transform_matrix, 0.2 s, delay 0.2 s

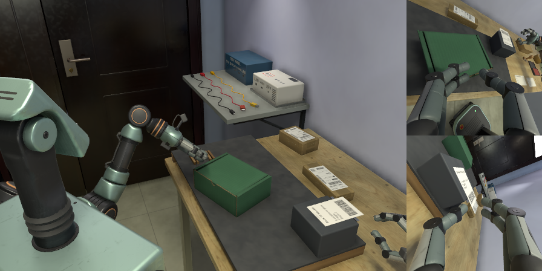R 640 -395 166, 49 85 -16, 38 -4 92, 24, tips 0 -21 146, 12 20 147, -12 20 147. L 611 133 209, 39 -71 -58, -58 -68 45, 17, tips 0 17 145, 12 -16 147, -12 -16 146. Base. Camera -116 -427 772, 70 53 -47, 59 -80 -3
right matrix: -0.781 0.381 0.494 0.640 0.519 -0.044 0.854 -0.395 0.347 0.924 -0.163 0.166; gripper: 0.024; thumb: 0.000 -0.021 0.146; index: 0.012 0.020 0.147; middle: -0.012 0.020 0.147
left matrix: 0.713 -0.580 0.394 0.611 -0.159 -0.681 -0.714 0.133 0.683 0.447 -0.578 0.209; gripper: 0.017; thumb: 0.000 0.017 0.145; index: 0.012 -0.016 0.147; middle: -0.012 -0.016 0.146
base: 0.000 0.000 0.000

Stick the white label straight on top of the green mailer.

right matrix: -0.875 0.146 0.462 0.678 0.483 0.194 0.854 -0.375 0.035 0.970 -0.240 0.141
left matrix: 0.713 -0.580 0.394 0.611 -0.159 -0.681 -0.715 0.133 0.683 0.447 -0.577 0.209; thumb: 0.000 0.018 0.145; index: 0.012 -0.016 0.146; middle: -0.012 -0.017 0.146
